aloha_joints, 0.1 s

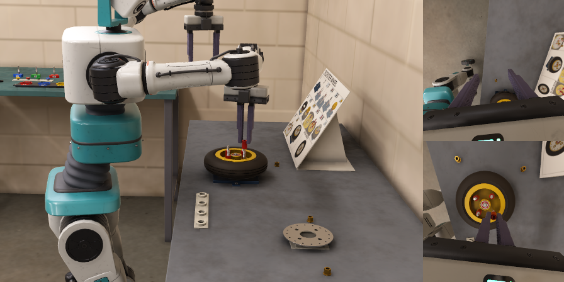R joints 96 13 -93 88 96 -88 12, 455 -6 979, 0 0 -100, 89 -46 0, 15. L joints 135 64 -109 105 -66 106 -45, 390 336 1151, 0 0 -100, 100 6 0, 76. Torso joints 390. Base. Camera -3 -1583 1486, 21 93 -30, 98 -21 2
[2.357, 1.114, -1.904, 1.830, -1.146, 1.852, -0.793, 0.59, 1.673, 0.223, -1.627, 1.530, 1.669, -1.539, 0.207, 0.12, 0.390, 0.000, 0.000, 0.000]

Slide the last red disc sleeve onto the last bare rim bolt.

[2.357, 1.114, -1.904, 1.830, -1.146, 1.852, -0.793, 0.59, 1.668, 0.227, -1.629, 1.536, 1.665, -1.535, 0.208, 0.00, 0.390, 0.000, 0.000, 0.000]
